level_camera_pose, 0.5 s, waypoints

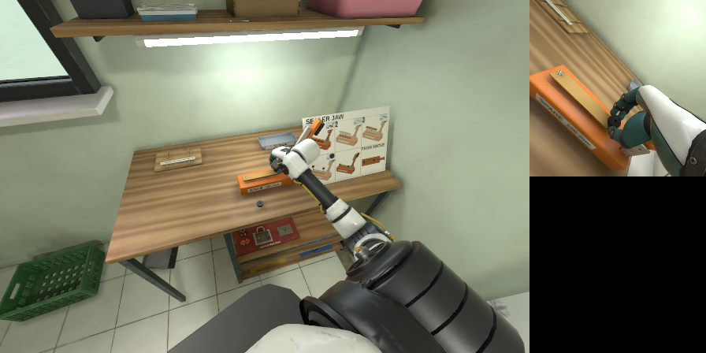R 62 564 576, -6 99 13, -50 -15 86, 18, tips 14 30 124, 25 64 125, 6 64 125, -10 42 57, -22 41 51. Base. Head -34 45. Camera 1449, 1 73 68, 100 -2 0
R515641394494599513450485586018t500500500i500500500m500500500r500500500l500500500 B500500500 E500500

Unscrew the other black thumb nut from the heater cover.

R515641394493599513449485585005t500505499i499497499m500498499r500501499l500501499 E501500
